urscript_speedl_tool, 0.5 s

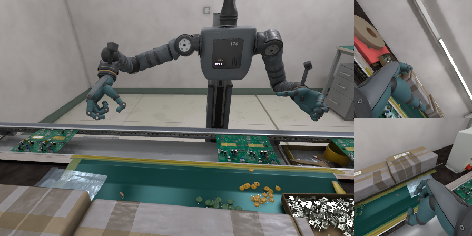R -213 270 499, 48 77 -43, -76 13 -63, 23, tips 16 19 108, 17 71 107, 6 44 73, -10 40 65, -21 39 59. L 361 244 518, -86 -14 -49, -50 1 87, 96, tips 15 12 123, 21 -106 124, 4 -106 125, -13 -107 122, -28 -104 102. Camera 447, -2 49 87, 100 4 0

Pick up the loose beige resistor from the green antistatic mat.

speedl(in_tool([0.031, 0.082, 0.145, -0.07, -0.62, -0.13]), a=5) # right
rq_move(185) # right
set_thumb([0.003, 0.008, -0.006]) # right
set_index([0.000, 0.000, 0.000]) # right
set_middle([0.000, 0.000, 0.000]) # right
set_ring([0.000, 0.000, 0.000]) # right
set_little([0.000, 0.000, 0.000]) # right
speedl(in_tool([0.000, 0.000, 0.000, 0.00, 0.00, 0.00]), a=5) # left
rq_move(0) # left
set_thumb([0.000, 0.000, 0.000]) # left
set_index([0.000, 0.000, 0.000]) # left
set_middle([0.000, 0.000, 0.000]) # left
set_ring([0.000, 0.000, 0.000]) # left
set_little([0.000, 0.000, 0.000]) # left
